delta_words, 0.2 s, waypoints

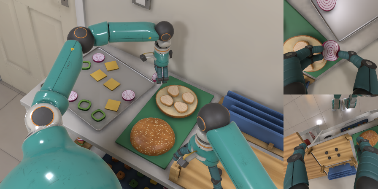R 185 886 522, 0 100 0, -63 0 78, 126, tips 0 -75 146, 12 74 147, -12 74 147. L 111 1083 1081, -1 100 2, -19 -2 98, 34, tips 0 26 130, 12 -24 131, -12 -25 131. Base. Camera 1168, 3 74 67, 100 -4 0

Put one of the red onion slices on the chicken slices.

R right 0 L right 42 down 1 near 26 cw 2 close 4t500498499i500502499m500502499
